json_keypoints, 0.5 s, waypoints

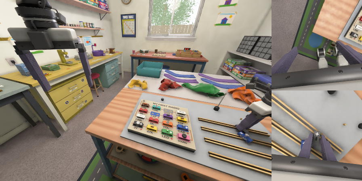R 316 -602 40, 9 -5 -99, -2 -100 5, 26. L 486 147 277, 0 0 -100, 0 -100 0, 128. Base. Camera 157 -20 430, 83 -19 -53, -22 -97 0
{"right": {"points": [305.2, -596.0, 159.2, 316.6, -579.2, 38.7, 315.6, -625.2, 41.1]}, "left": {"points": [486.4, 146.8, 397.0, 486.5, 72.7, 277.1, 486.5, 220.7, 277.0]}, "base": [0.0, 0.0, 0.000]}

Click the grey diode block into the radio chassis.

{"right": {"points": [305.9, -596.4, 153.2, 317.3, -592.4, 33.4, 316.9, -612.5, 34.4]}, "left": {"points": [486.4, 146.7, 396.9, 486.6, 72.7, 276.9, 486.5, 220.7, 276.9]}}
